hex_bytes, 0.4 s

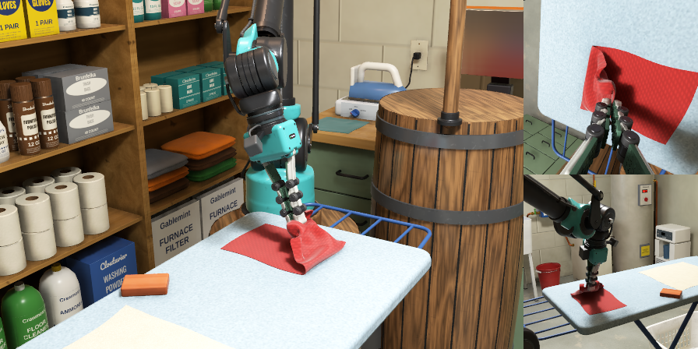R 47 436 1031, 27 95 -19, -78 33 53, 3. Camera 1374, -1 33 94, 100 2 0

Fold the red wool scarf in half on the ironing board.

7EAAEB7B590E8147F6F47
